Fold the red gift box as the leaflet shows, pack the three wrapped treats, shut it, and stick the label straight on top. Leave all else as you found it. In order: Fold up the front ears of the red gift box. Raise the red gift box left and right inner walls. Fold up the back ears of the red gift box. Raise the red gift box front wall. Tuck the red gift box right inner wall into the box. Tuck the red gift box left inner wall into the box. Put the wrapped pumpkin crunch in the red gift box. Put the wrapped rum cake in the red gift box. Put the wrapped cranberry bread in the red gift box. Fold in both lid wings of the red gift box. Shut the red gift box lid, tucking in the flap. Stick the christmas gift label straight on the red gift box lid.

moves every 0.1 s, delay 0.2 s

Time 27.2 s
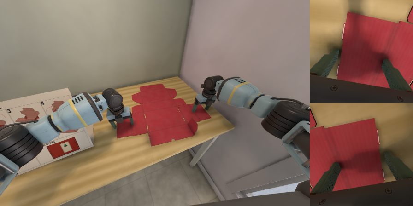C543 R578630371498600500597502525090e600562298 L454630340502600501597498525088e402571282

R493502498501500497500 L504500501499500504500
R494502498501500494500 L503500501498500508500
R494501498502500491500 L503500501497500510500
R493502498502499489500 L504500501497500512500
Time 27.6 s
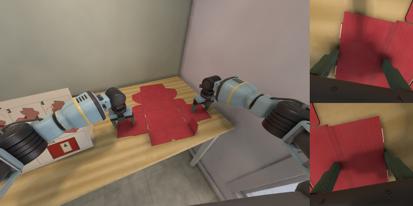C543 R577629370505600502597495525089e600561298 L455629341495600499597505525088e406570285

R493502498503499486500 L504501501496500515500
R493503498503499484500 L504501501495500517500e533491513
R492504497503500483500 L504502501495500518500
R491503497502500486500 L505501501496500516500
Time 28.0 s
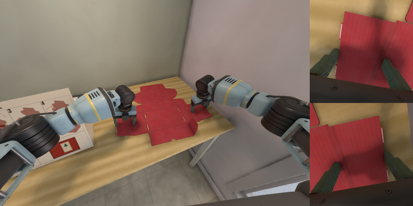C543 R577627371525597507594474524089e598560300 L456626341475597494594525525087e416567290

R490502497501499489500 L507499501497500512500
R487499496500499494500 L510496502498500506500
R484495495 L513493503
R479491494498499506500 L518489504501501495500
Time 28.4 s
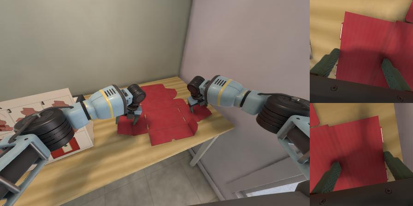C543 R576623370541590511588457522088e594558301 L457624341459590489587543523086e427564292

R476486494496499513500 L521485505503501488500
R470485492494499519500e506492499 L528483507505501481500
R464486490493499523500 L535483509506500477500
R463489490493499524506 L537487509506500476507
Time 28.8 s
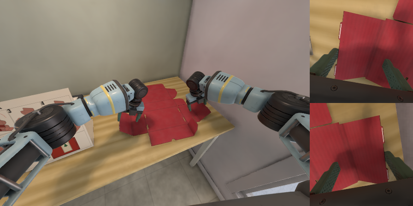C543 R569616369530595508592469523091e596555301 L464616343470595492592531524091e426561293

R467494491493500524500 L533492509506500476500e487504497
R480499494494500519500 L521498506504500481500
R494502498496500513510 L507501502503500487510
R514502503 L486501497
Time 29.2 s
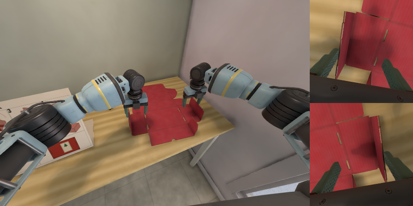C543 R556610365501600501597499525088e598554301 L476610346498600500597502525088e422561292

R531501508499500502492 L469500492500500498489
R536496509500500499500 L464494491499500501500
R532489508500500497500 L468487492499500502500
R520490505 L480489495499500502500
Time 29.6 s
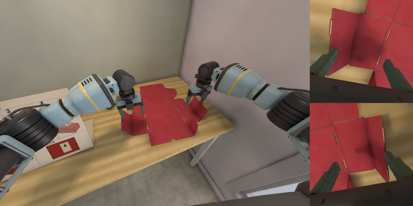C543 R566609367498600499597502526088e602554298 L466609343501600501597498525088e411562288

R507496502
hold
L500501500
R498500500501501500500
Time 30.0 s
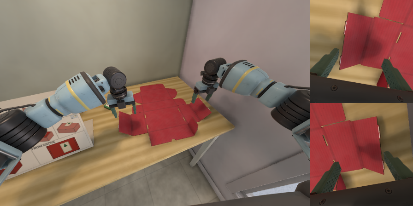C543 R571607369499600499597501526088e602553298 L461606342500600500597500525088e407561287

R481498498500502502500
R461497496499504504500e486498507
R449497495498505505500e480497510
R450496496499505505500
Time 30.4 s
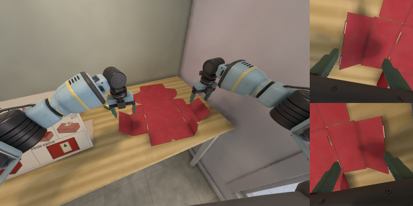C543 R563606368497600499597503522088e599553299 L461606342500600500597500525088e407561287

R468498497499503503500
R488499499
hold
hold
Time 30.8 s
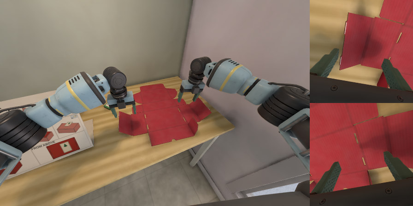C543 R549605367492600498598508518088e594552302 L461606342500600500597500525088e407561287

hold
hold
B502498501
B507493504
B515485507
